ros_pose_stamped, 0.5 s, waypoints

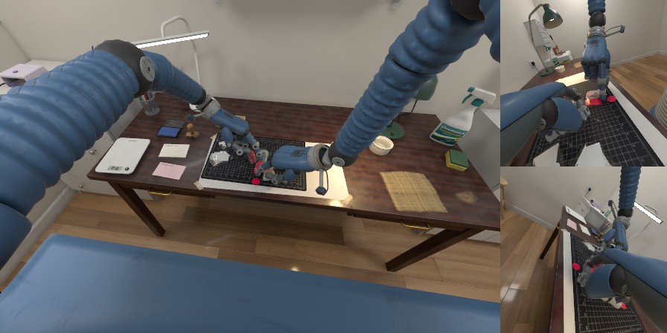R 619 -41 14, 13 4 -99, 43 90 9, 0, tips 56 124 151, 50 176 194, 9 64 103, -19 60 95. L 732 160 19, -26 -12 -96, -13 99 -9, 0, tips 56 -124 151, 50 -175 193, 9 -65 103, -18 -60 95. Camera 100 13 704, 64 9 -76, 15 -99 0
right_pose: {position: {x: 0.6194, y: -0.0415, z: 0.0142}, orientation: {x: 0.222, y: 0.973, z: 0.035, w: 0.058}}
right_gripper: {position: 0.0000}
right_thumb: {thumb_x: 0.0556, thumb_y: 0.1239, thumb_z: 0.1509}
right_index: {index_x: 0.0504, index_y: 0.1759, index_z: 0.1936}
right_middle: {middle_x: 0.0093, middle_y: 0.0642, middle_z: 0.1031}
right_ring: {ring_x: -0.0185, ring_y: 0.0599, ring_z: 0.0948}
left_pose: {position: {x: 0.7319, y: 0.1597, z: 0.0188}, orientation: {x: 0.060, y: -0.988, z: 0.053, w: 0.135}}
left_gripper: {position: 0.0000}
left_thumb: {thumb_x: 0.0560, thumb_y: -0.1237, thumb_z: 0.1513}
left_index: {index_x: 0.0501, index_y: -0.1754, index_z: 0.1931}
left_middle: {middle_x: 0.0093, middle_y: -0.0646, middle_z: 0.1031}
left_ring: {ring_x: -0.0179, ring_y: -0.0601, ring_z: 0.0952}

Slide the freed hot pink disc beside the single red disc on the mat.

right_pose: {position: {x: 0.6112, y: -0.0394, z: 0.0158}, orientation: {x: 0.222, y: 0.973, z: 0.035, w: 0.057}}
right_thumb: {thumb_x: 0.0555, thumb_y: 0.1239, thumb_z: 0.1508}
right_index: {index_x: 0.0504, index_y: 0.1758, index_z: 0.1937}
right_middle: {middle_x: 0.0093, middle_y: 0.0642, middle_z: 0.1032}
right_ring: {ring_x: -0.0185, ring_y: 0.0600, ring_z: 0.0947}
left_pose: {position: {x: 0.7110, y: 0.1584, z: 0.0247}, orientation: {x: 0.060, y: -0.988, z: 0.053, w: 0.136}}
left_thumb: {thumb_x: 0.0560, thumb_y: -0.1239, thumb_z: 0.1511}
left_index: {index_x: 0.0503, index_y: -0.1755, index_z: 0.1932}
left_middle: {middle_x: 0.0094, middle_y: -0.0646, middle_z: 0.1030}
left_ring: {ring_x: -0.0179, ring_y: -0.0602, ring_z: 0.0950}
